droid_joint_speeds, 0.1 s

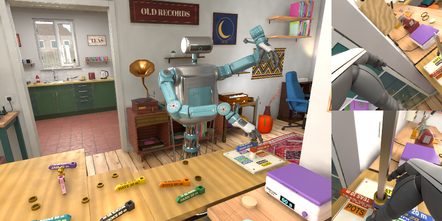R joints 57 13 -55 75 39 -53 60, 606 17 127, 0 55 -84, 100 0 0, 60, tips 16 -5 125, 15 96 125, 6 44 74. L joints 125 48 -77 101 87 -99 52, 468 229 495, 0 0 -100, -100 0 0, 96, tips 15 12 123, 21 -106 124, 4 -106 125. Torso joints 384. Base. Camera 1305 -796 559, -88 39 -26, 41 91 -3

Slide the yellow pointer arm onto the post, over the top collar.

[0.15, 0.57, -0.07, 0.51, 0.29, -0.27, 0.00, 0.55, 0.000, 0.016, 0.002, 0.000, -0.033, 0.003, 0.000, 0.000, 0.000, 0.02, -0.01, 0.01, -0.02, 0.01, -0.01, -0.01, 0.00, 0.000, 0.000, 0.000, 0.000, 0.000, 0.000, 0.000, 0.000, 0.000, -0.008, 0.000, 0.000, 0.00]
